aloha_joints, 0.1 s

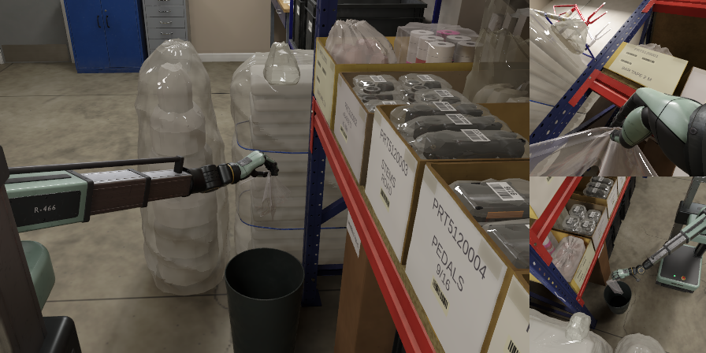R joints 41 72 148 136 -126 -26 130, 659 -621 826, 36 -68 -64, 30 -56 77, 0, tips 15 38 123, 22 50 125, 4 46 125, -12 51 121. Torso joints 576. Camera -704 -510 1550, 88 -6 -48, -7 -100 1
[0.719, 1.251, 0.148, 0.136, -2.198, -0.447, 2.261, 0.00, 0.015, 0.038, 0.123, 0.022, 0.050, 0.125, 0.004, 0.046, 0.125, -0.012, 0.051, 0.121, 0.576]

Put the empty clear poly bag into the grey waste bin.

[0.718, 1.253, 0.148, 0.136, -2.191, -0.447, 2.254, 0.00, 0.016, 0.045, 0.121, 0.021, 0.043, 0.123, 0.004, 0.044, 0.123, -0.012, 0.050, 0.121, 0.550]
